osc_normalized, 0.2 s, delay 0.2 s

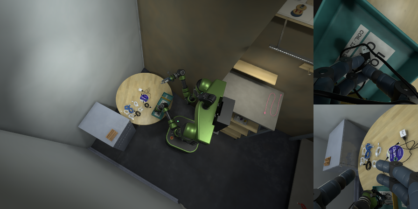R 494 -298 415, 69 46 -55, -1 -76 -66, 30, tips 0 -24 145, 12 23 146, -12 23 146. L 452 -62 40, 0 -1 -100, 90 43 0, 0, tips 0 3 145, 12 -11 148, -12 -1 146. Base. Camera 243 548 1984, 13 -34 -93, -93 -38 1

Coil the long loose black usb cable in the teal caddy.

[0.000, 0.000, 0.000, 0.000, 0.000, 0.000, 0.52, 0.000, 0.000, 0.000, 0.000, 0.000, 0.000, 0.000, 0.000, 0.000, 0.005, 0.018, -0.003, 0.001, 0.003, -0.075, 1.00, 0.000, 0.000, 0.000, 0.000, 0.000, 0.000, 0.000, 0.000, 0.000, 0.000, 0.000, 0.000]
